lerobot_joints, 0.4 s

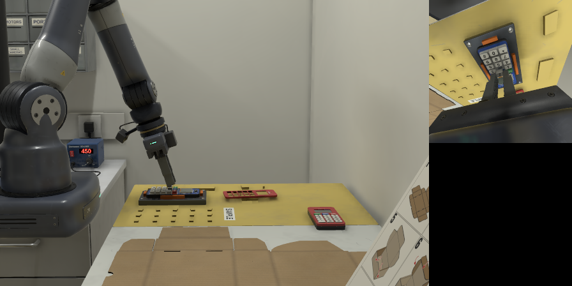R joints -43 30 124 -45 17 85, 330 190 53, 31 0 -95, 1 100 1, 13. Torso joints 517. Base. Camera 436 -1267 393, 0 99 -17, 100 0 -1
{"j1.pos": -43.0, "j2.pos": 30.1, "j3.pos": 124.1, "j4.pos": -44.5, "j5.pos": 17.0, "j6.pos": 85.3, "grip.pos": 12, "t1.pos": 516.8, "forward.pos": 0.0, "left.pos": 0.0, "turn_left.pos": 0.0}

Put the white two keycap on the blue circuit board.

{"j1.pos": -42.8, "j2.pos": 30.6, "j3.pos": 123.8, "j4.pos": -44.7, "j5.pos": 16.9, "j6.pos": 85.4, "grip.pos": 9, "t1.pos": 516.8, "forward.pos": -0.1, "left.pos": -0.1, "turn_left.pos": 0.0}
